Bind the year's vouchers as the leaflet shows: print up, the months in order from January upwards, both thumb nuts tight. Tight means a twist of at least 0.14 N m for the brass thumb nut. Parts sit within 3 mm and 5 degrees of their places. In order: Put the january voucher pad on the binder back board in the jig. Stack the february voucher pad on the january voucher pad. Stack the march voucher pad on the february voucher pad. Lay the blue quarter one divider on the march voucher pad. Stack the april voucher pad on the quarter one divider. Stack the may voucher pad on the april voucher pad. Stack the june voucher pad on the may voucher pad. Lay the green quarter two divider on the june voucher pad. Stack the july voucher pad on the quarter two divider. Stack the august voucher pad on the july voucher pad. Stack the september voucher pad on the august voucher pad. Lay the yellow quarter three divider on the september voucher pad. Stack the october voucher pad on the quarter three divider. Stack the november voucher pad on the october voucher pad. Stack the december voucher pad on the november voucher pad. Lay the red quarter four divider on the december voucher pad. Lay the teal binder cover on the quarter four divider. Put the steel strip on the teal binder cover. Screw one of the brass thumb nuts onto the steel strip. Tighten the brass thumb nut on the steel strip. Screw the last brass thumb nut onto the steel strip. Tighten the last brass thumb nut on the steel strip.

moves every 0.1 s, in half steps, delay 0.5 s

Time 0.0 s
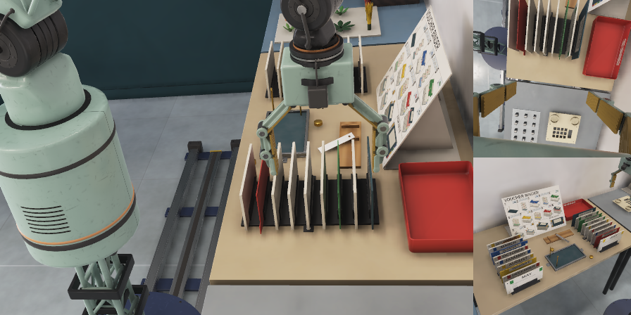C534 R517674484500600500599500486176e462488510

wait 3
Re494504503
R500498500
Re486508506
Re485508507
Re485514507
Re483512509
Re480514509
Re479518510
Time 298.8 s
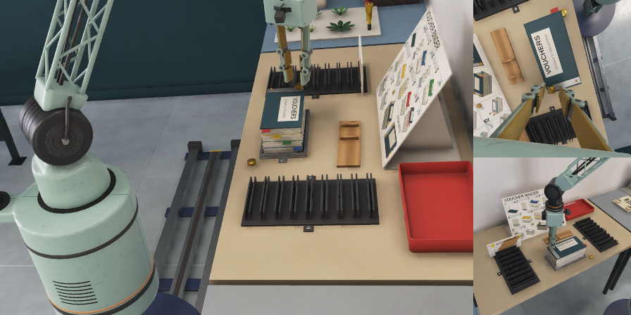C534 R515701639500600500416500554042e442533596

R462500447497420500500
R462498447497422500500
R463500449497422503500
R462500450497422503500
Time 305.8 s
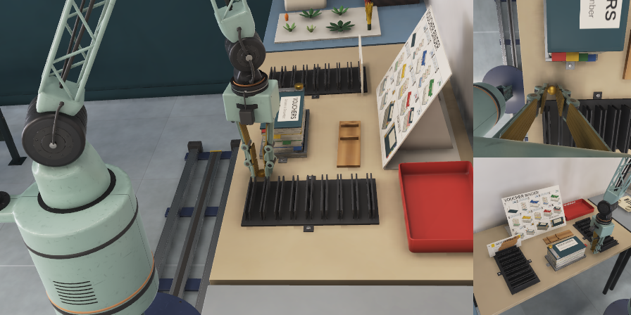C534 R484731573500600500596500471023e452533568

R500408500499446501500
R503398506499434501500
R504414528500428503500
R507440556500426503500
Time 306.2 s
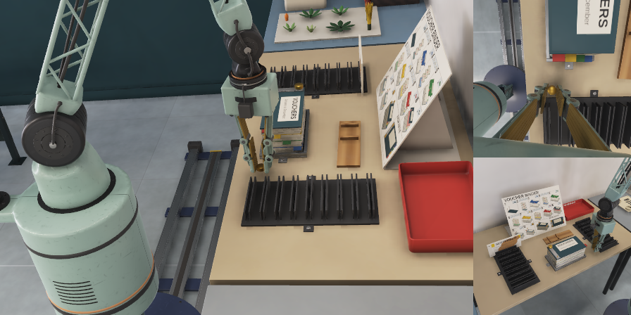C534 R484725573500600500596500473023e447530567

R513474587499424501500
R514490610501420501500
R516502623504418501500
R514504624506418503500
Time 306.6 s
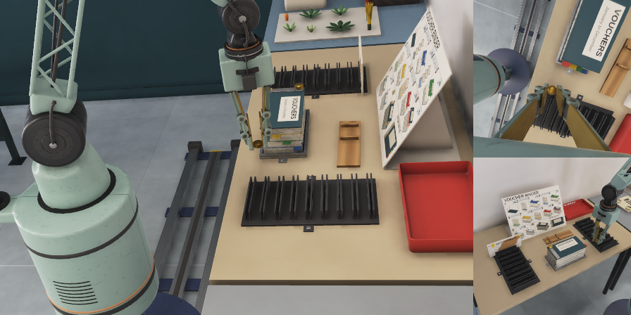C534 R484706574501600500599499513023e427521564

R513506623507418501500
R513508623507418501500
R514508621507420501500
R513508614504424501500
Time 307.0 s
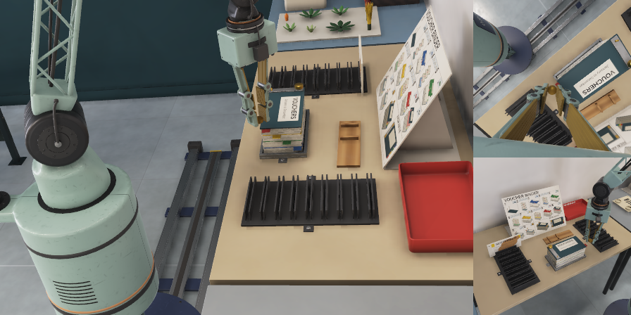C534 R487700592500600497578501563023e421519570

R511508599506436500500
R508508579506448500500
R508508558507462501500
R507508542504472501500
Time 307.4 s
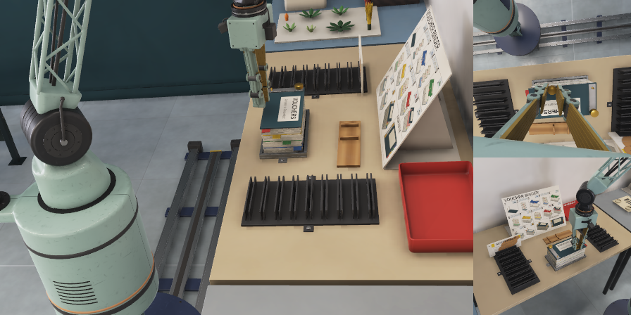C534 R489701617500600497530502595023e425522583

R505508532504480501500
R502506527503484500500
R502502516503490500500
hold
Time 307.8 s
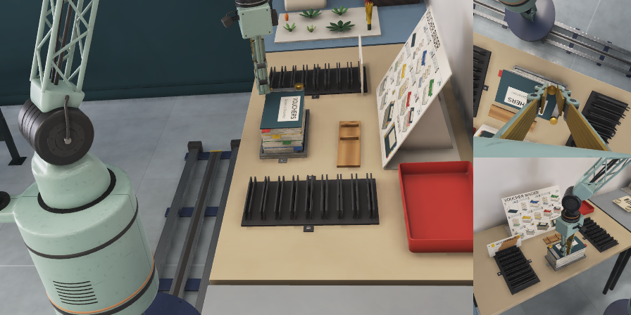C534 R491702636500600498488502599023e428526594

hold
R500500500
hold
hold
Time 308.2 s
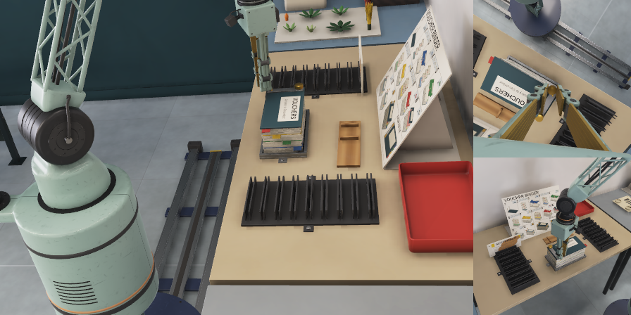C534 R492703642500600499474501597023e430528598

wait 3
R520500508
R536500512
R530506509
R511512503
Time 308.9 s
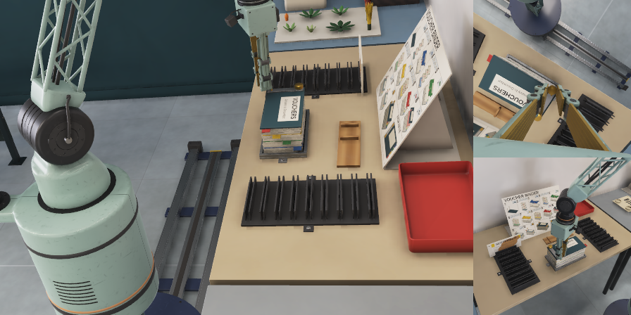C534 R492703642500600500473500596023e430528598

R501512501
R500510500500506497500
R499506499499534499500
R500504500500564500500
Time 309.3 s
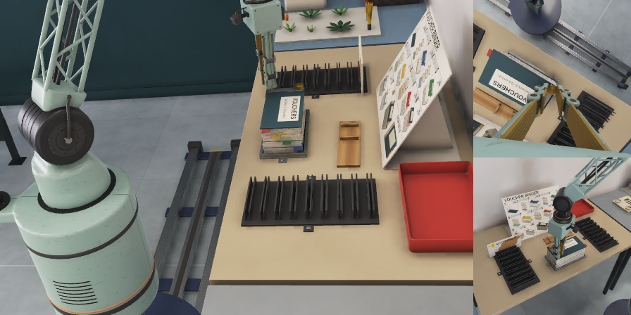C534 R496703644499600500473500596023e432529599

R500502500500582500500
R500502500500586500500
R500502500500586500500
R500502500500584500500
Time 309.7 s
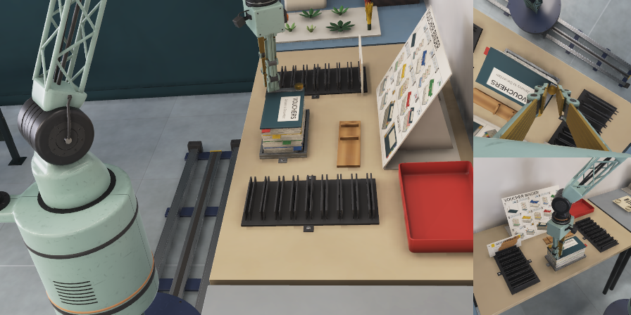C534 R497706644500600500477500597023e435531600

R500502503500584500500
R500502503500586500500
R501502501500586500500
R501502501500586500500
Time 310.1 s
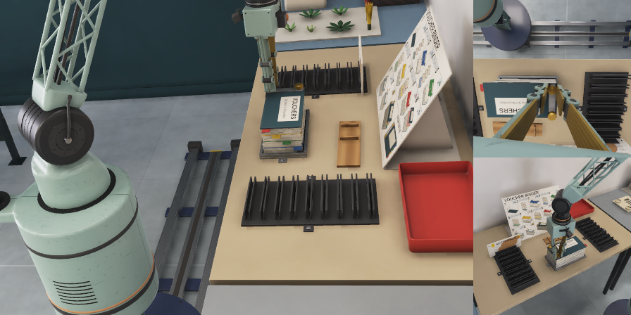C534 R497706644500600500534500594023e435531600

R501502501500584500500
R500502503500584500500
R501502501500586500500
R501502501500586500500
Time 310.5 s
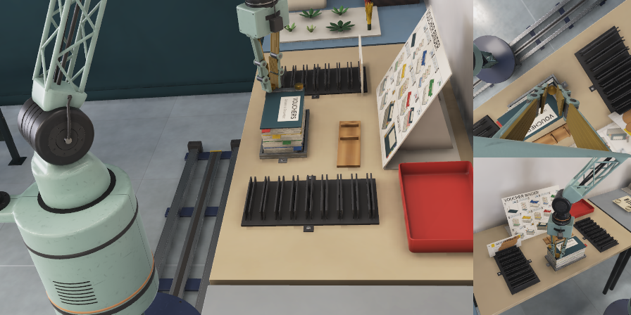C534 R497706644500600500582500557023e435531600

R501502501500586500500
R501502501500586500500
R501502501500586500500
R501502501501586499500
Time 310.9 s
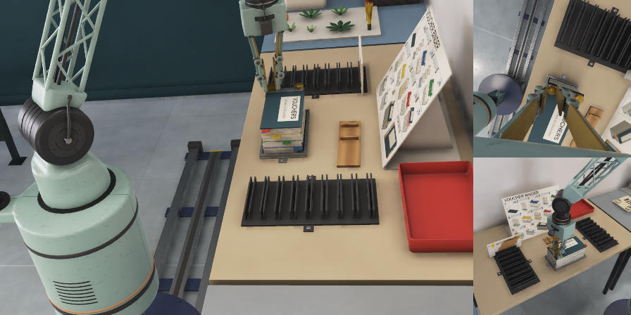C534 R497706644500600500600500500023e435531600

R501502501500584500500
R501502501500584500500
R503502503500584500500
R501502501501586499500
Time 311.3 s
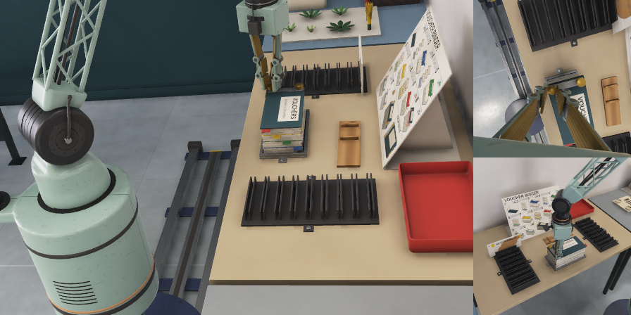C534 R497706644500600500581500442023e435531600

R501502501500586500500
R503502500500586500500
R503502500500584500500
R503502500500584500500
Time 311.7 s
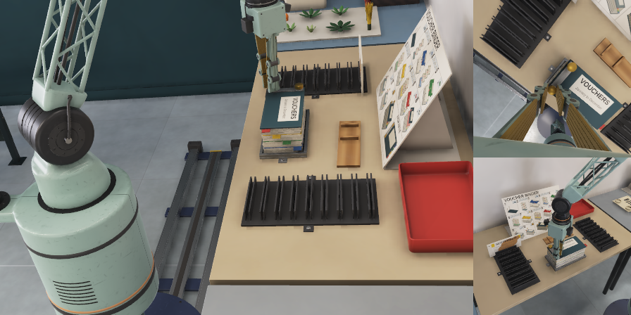C534 R497706644500600500533500406023e435531600

R501502501500586500500
R501502501500586500500
R503502500500586500500
R503502500500584500500
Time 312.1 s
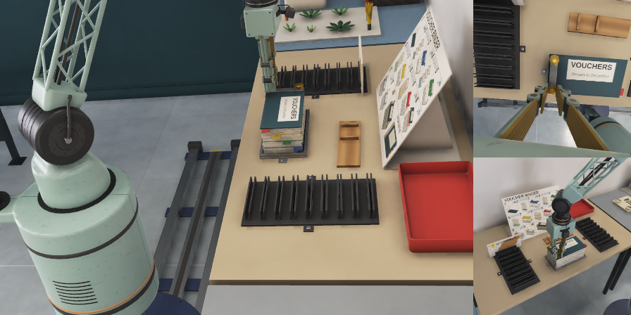C534 R497706644500600500472500404023e435531600

R501500499499584499500
R500502500499586499500
R500502500500586500500
R501502499501586499500
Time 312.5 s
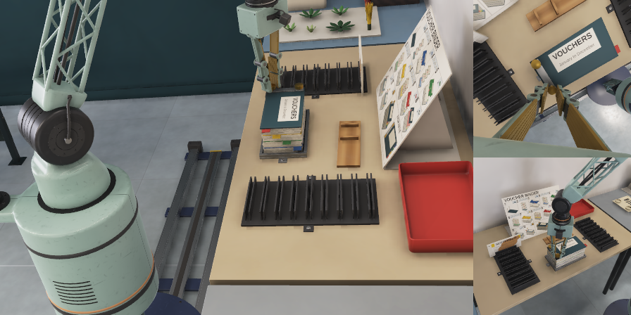C534 R497706644499600500422500438023e435531600

R501502499500586500500
R500502500500584500500
R500502500500564500500
hold
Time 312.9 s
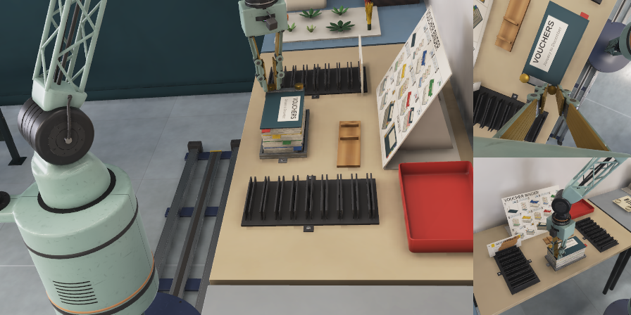C534 R497706644500600500400500494023e435531600

R500500500500508500500
hold
hold
R500502500500498500510
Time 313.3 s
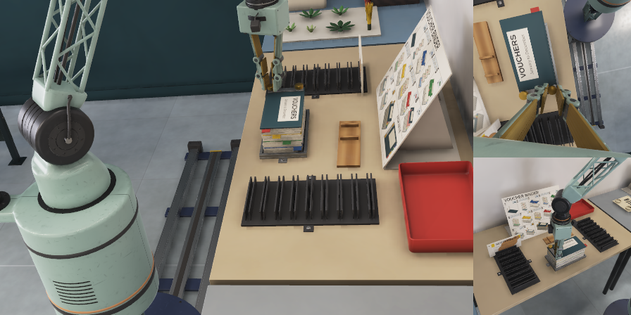C534 R497706644500600500414500552023e435531600

R500502500500496500500
R500502500500488500500
R500500500500462500500
R500498500500432500500
R500500500500418500500
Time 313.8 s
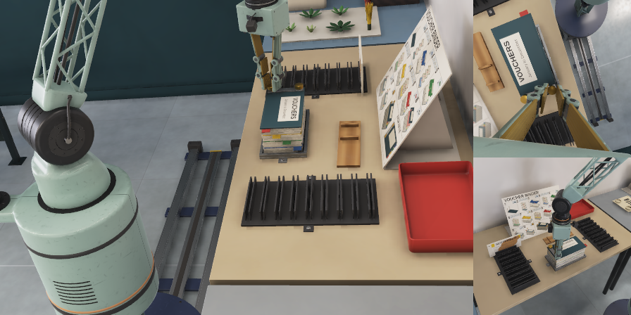C534 R497706644500600500419500558023e435531600

R500500500500414500500
R500500500500414500500
R500500500500414500500
R500500500500416500500
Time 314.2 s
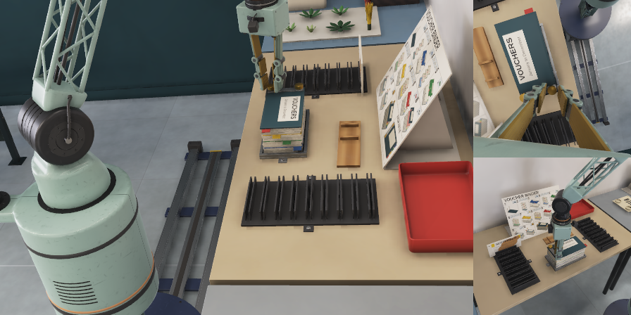C534 R497706644500600500412500548033e435531600

R500500500500416500500
R500500500500416500500
R500500500500416500500
R500500500500416500500
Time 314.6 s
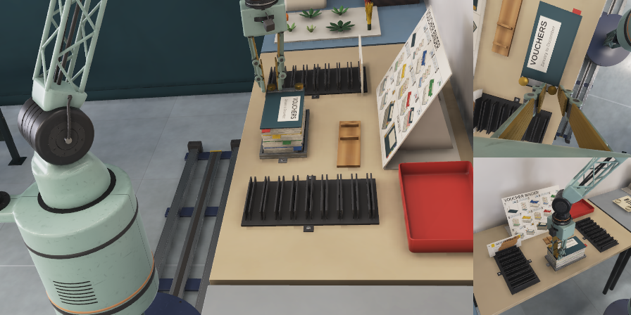C534 R497706644500600500401500489033e435531600

R500500500500416500500
R500500500500414500500
R500500500500414500500
R500500500500416500500
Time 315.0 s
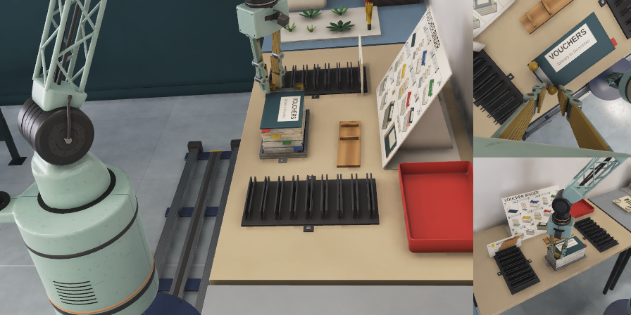C534 R497706644500600500425500434033e435531600

R500500500500416500500
R500500500500416500500
R500500500500416500500
R500500500500416500500
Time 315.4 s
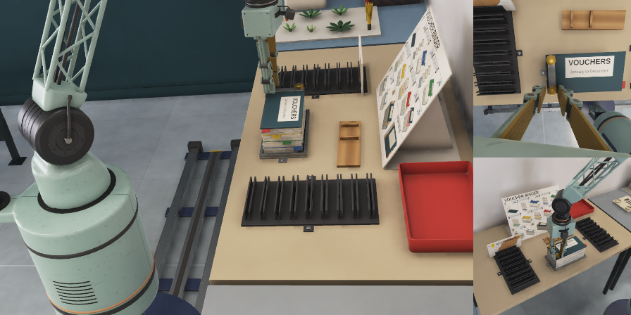C534 R497706644500600500476500403033e435531600

R500500500500414500500
R500500500500416500500
R500500500500416500500
R500500500500416500500
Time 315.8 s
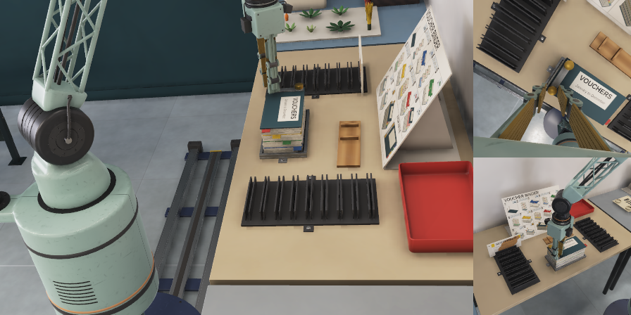C534 R497706644500600500536500407033e435531600

R500500500500414500500
R500500500500414500500
R500500500500416500500
R500500500500416500500
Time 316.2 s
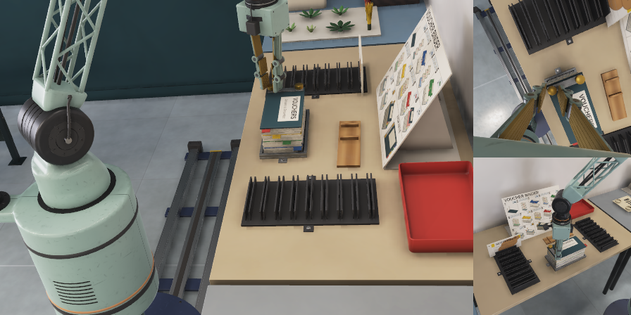C534 R497706644500600500583500445033e435531600

R500500500500416500500
R500500500500416500500
R500500500500416500500
R500500500500414500500
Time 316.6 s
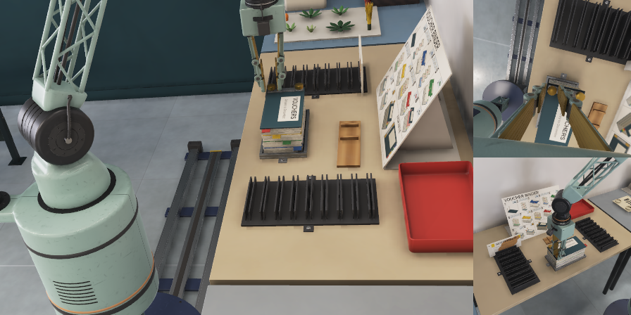C534 R497706644500600500600500503033e435531600

R500500500500414500500
R500500500500416500500
R500500500500416500500
R500500500500416500500
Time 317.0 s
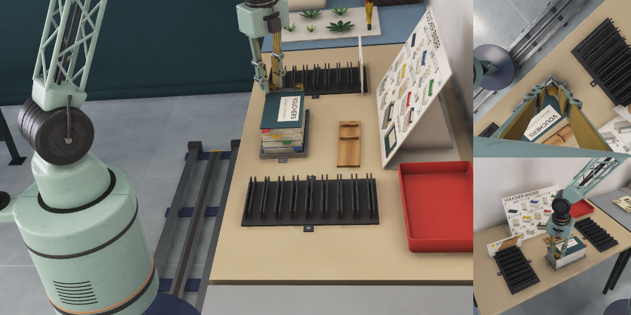C534 R497706644500600500581500559033e435531600

R500500500500416500500
R500500500500438500500
R501500499500470500500
hold
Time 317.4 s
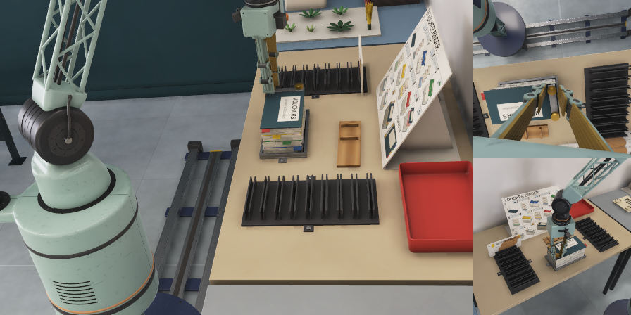C534 R497706644500600500531500595033e435531600

hold
R499500501500502500467
R500500500500504500500
R500500500500512500500
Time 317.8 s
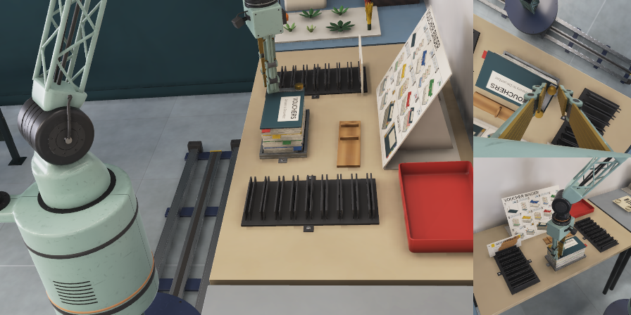C534 R497706644500600500476500597033e435531600

R500500500500540500500
R500500500500568500500
R500500500500582500500
R500500500500584500500
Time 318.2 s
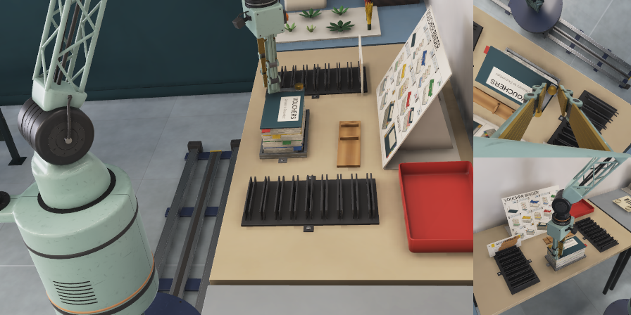C534 R497706644500600500473500596033e435531600

R500500500500586500500
R500500500500586500500
R500500500500584500500
R500500500500584500500
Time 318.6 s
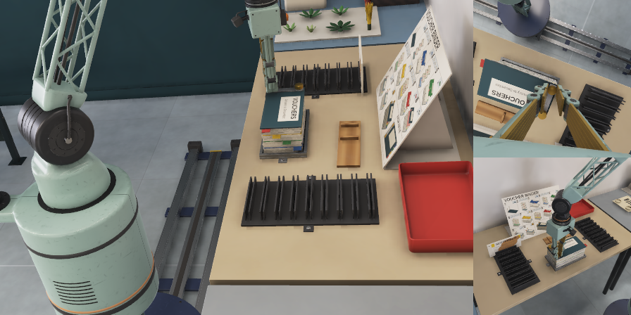C534 R497706644500600500499500600023e435531600

R501500501500586500500
R501500501500584500500
R501500501500584500500
R500500500501584499500
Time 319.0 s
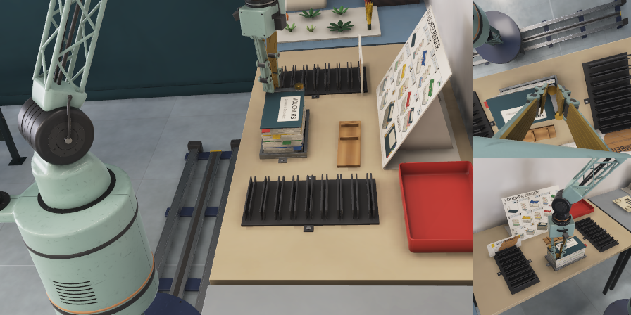C534 R497706644500600500557500582023e435531600

R501500501501584499500
R501500501500586500500
R501500501500586500500
R501500501500584500500
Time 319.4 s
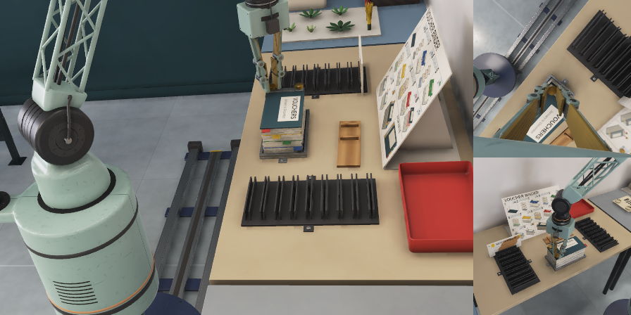C534 R497706644500600500594501535023e435531600

R501500501500584500500
R501500501500584500500
R501500501501584499500
R501500501501584499500
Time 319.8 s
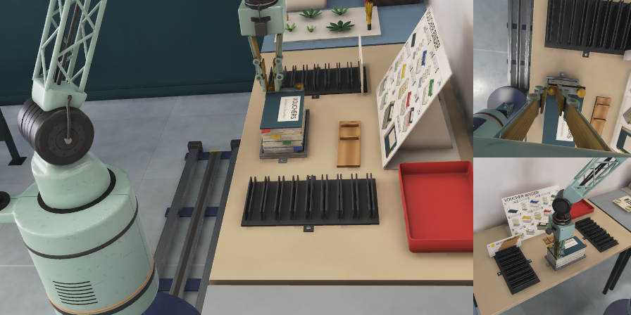C534 R497706644500600500597500475023e435531600

R501500501500586500500
R501500501500586500500
R501500501500584500500
R501500501500584500500
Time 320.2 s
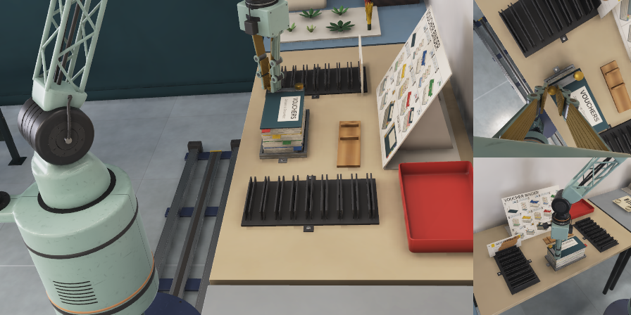C534 R497706644500600500565500424023e435531600

R501500501500586500500
R500500500501586499500
R501500501500584500500
R501500501500584500500
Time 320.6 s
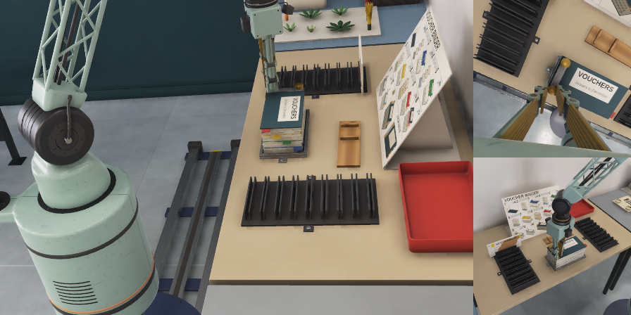C534 R497706644500600500509500400023e435531600

R501500501500584500500
R500500500501584499500
R500500500500586500500
R500500500500586500500
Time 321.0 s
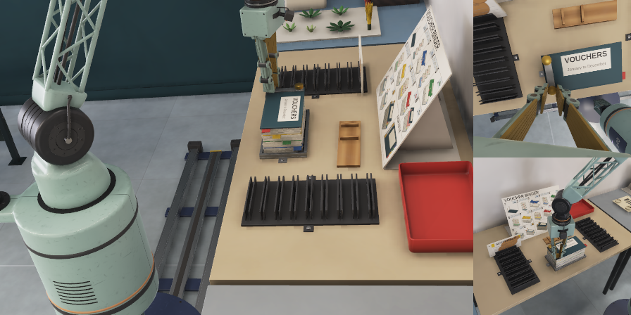C534 R497706644500600500450500414023e435531600

R500500500500584500500
R500500500501584499500
R500500500500584500500
R500500500500584500500
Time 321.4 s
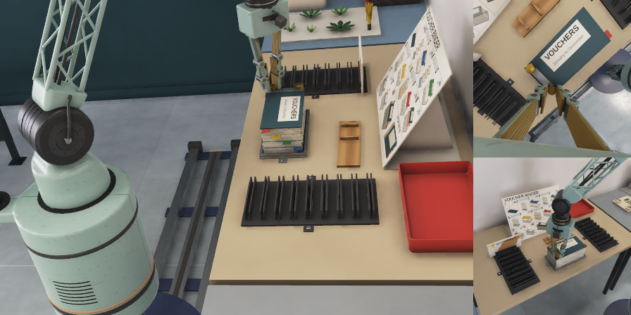C534 R497706644500600500410500457023e435531600

R500500500500564500500
R500500500500532500500
hold
hold
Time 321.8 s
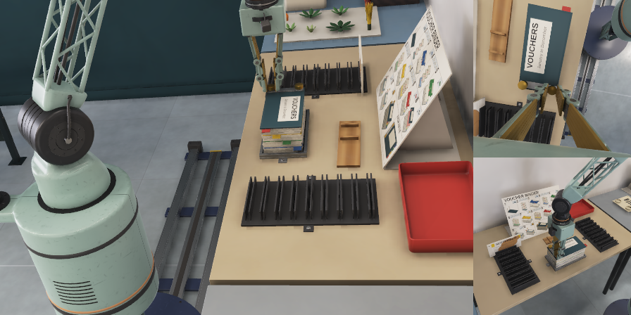C534 R497706644500600500402500518023e435531600

R500500500500496500510
R501500501500488500500
R500500500500460500500
R500500500500432500500
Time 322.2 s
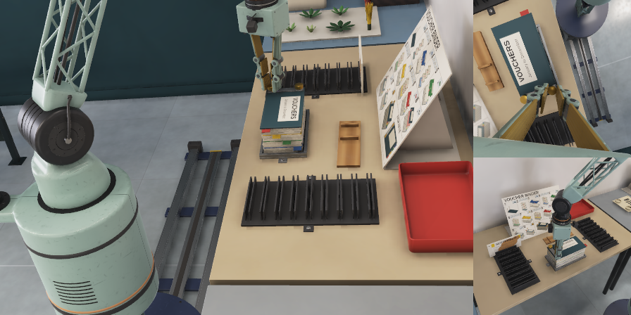C534 R497706644500600500418500558023e435531600

R500500500500418500500
R500500500500416500500
R500500500500414500500
R500500500500414500500
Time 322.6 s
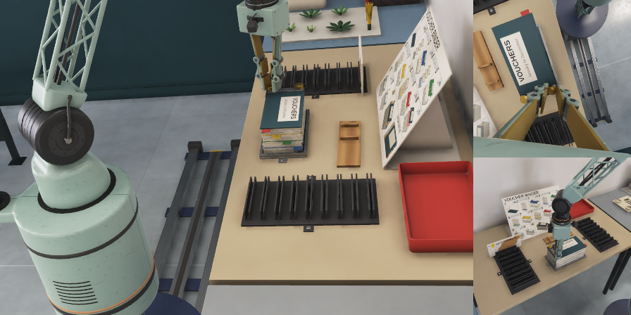C534 R497706644500600500417500555024e435531600

R500500500500414500500
R500500500500416500500
R500500500500416500500
R500500500500416500500
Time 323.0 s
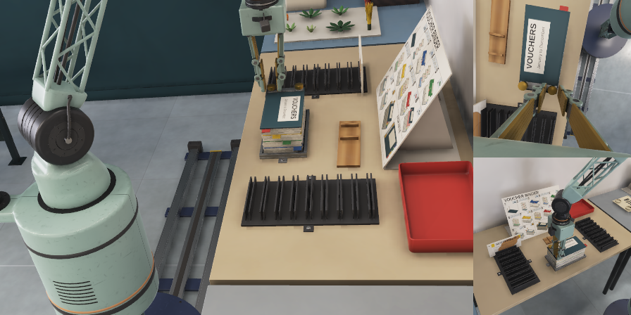C534 R497706644500600500400500505033e435531600

R500500500500416500500
R500500500500416500500
R500500500500416500500
R500500500500416500500
